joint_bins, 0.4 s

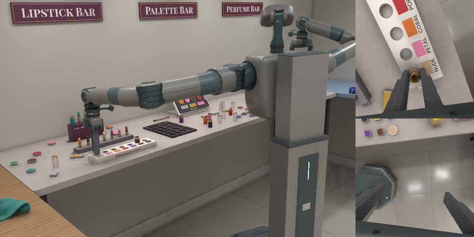R joints 161 80 -131 120 -65 110 -139, 381 -475 308, 0 0 -100, 0 -100 0, 128. L joints 98 103 -103 80 -91 84 -113, 302 825 45, 0 0 -100, -100 0 0, 23. Torso joints 688. Base. Camera -1314 1193 622, 87 -42 -26, -45 -89 -3

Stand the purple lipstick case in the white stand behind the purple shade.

128 128 128 128 128 128 128 255 128 128 129 128 128 129 128 72 128 128 128 128
